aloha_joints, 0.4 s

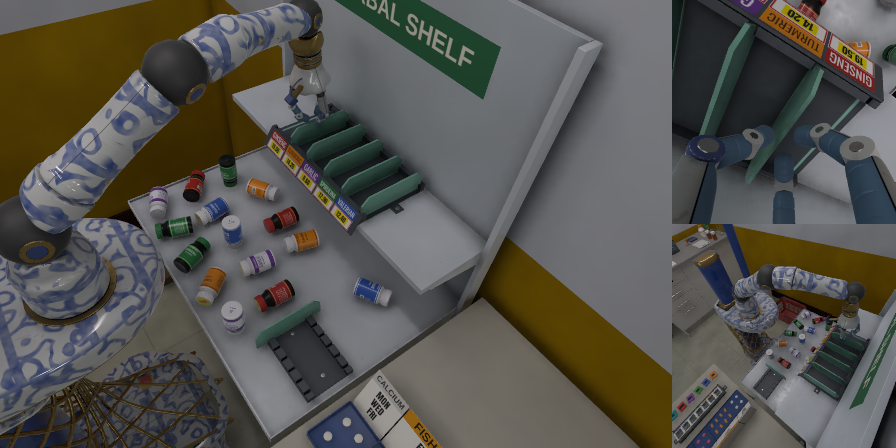R joints 5 50 33 57 -27 72 -67, 677 107 1040, 13 1 -99, 0 100 1, 20, tips 0 -18 146, 16 9 146, -15 9 146. Torso joints 569. Base. Camera 142 -658 1728, 42 50 -76, 81 -59 5
[0.090, 0.879, 0.570, 0.993, -0.474, 1.251, -1.167, 0.14, 0.000, -0.018, 0.146, 0.016, 0.009, 0.146, -0.015, 0.009, 0.146, 0.569, 0.000, 0.000, 0.000]

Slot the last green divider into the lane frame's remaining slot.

[0.281, 0.601, 0.608, 1.481, -0.410, 1.045, -1.158, 0.14, 0.000, -0.018, 0.146, 0.016, 0.009, 0.146, -0.015, 0.009, 0.146, 0.569, 0.000, 0.000, 0.000]
